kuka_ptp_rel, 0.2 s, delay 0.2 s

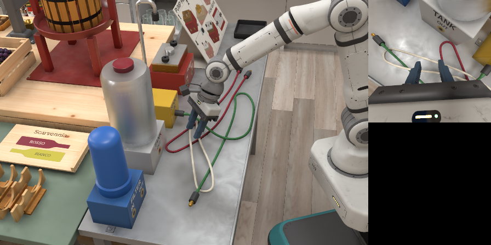R joints 18 12 113 17 35 -45, 569 -125 952, 39 5 -92, 24 -97 5, 38. Torso joints 386. Base. Camera 773 873 1846, -13 -75 -65, -97 22 -6

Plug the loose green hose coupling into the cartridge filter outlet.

PTP_REL {A1 -5.16, A2 1.13, A3 -0.22, A4 2.54, A5 -0.04, A6 -7.55}
